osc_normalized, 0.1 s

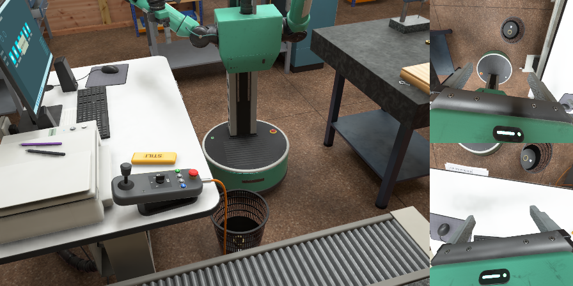R 334 -428 1150, 2 1 -100, 89 45 2, 110. L 578 -12 1309, 0 0 -100, 0 -100 0, 110. Camera 1885 -340 1724, -79 6 -60, 11 99 -5

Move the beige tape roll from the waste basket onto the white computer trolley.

[-0.019, -0.047, -0.040, 0.034, -0.011, -0.017, -1.00, 0.000, 0.000, 0.000, 0.000, 0.000, 0.000, -1.00]
